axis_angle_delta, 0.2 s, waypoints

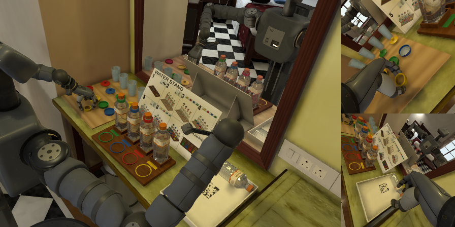R 442 -501 312, 0 0 -100, 82 57 0, 24, tips 15 20 124, 15 74 126, 6 44 74, -10 40 66, -22 39 60. L 470 296 22, 0 0 -100, -94 35 0, 36, tips 15 -20 125, 24 -71 126, 7 -71 125, -10 -41 66, -21 -39 59. Base. Camera -126 -820 966, 59 53 -62, 71 -70 7

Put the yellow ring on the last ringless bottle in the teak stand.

right position: 0.0 0.0 0.0; thumb: 0.0 0.0 0.0; index: 0.0 0.0 -0.1; middle: 0.0 0.0 0.0; ring: 0.0 0.0 0.0; little: 0.0 0.0 0.0
left position: 0.0 0.0 0.1; rotation: 0.53 0.81 -0.24 0.1; gripper: 2.1; thumb: 0.1 -0.8 -0.1; index: -0.1 0.5 -0.1; middle: -0.1 0.2 -0.1; ring: 0.0 0.0 -0.2; little: 0.0 -0.1 -0.1
base: 0.0 0.0 0.0
